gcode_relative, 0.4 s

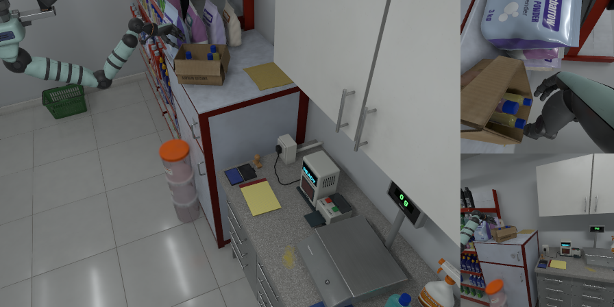R 753 16 1471, 62 -49 -60, 65 76 6, 60, tips 15 9 125, 24 84 126, 5 84 125, -11 40 66, -27 38 59. Base. Camera 396 -1747 2336, 23 69 -69, 93 -37 -6

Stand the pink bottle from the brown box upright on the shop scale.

G91 G1 X5.1 Y7.6 Z-8.6 A-3.7 B0.2 C2.7 S60.3
